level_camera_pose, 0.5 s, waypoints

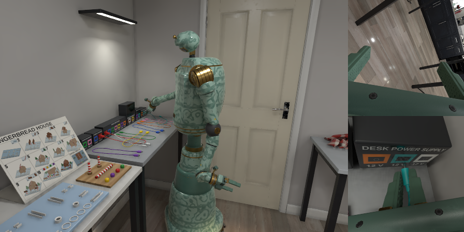R -269 527 2099, -50 67 55, 25 -50 83, 11. L 367 746 1137, 94 32 -14, 14 -72 -68, 110. Base. Camera 1437, 0 26 97, 100 -1 0
R433632775450567555525450583011 L592686534594532486514428432110 B500500500

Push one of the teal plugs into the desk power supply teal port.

R429632776450566556526450583000
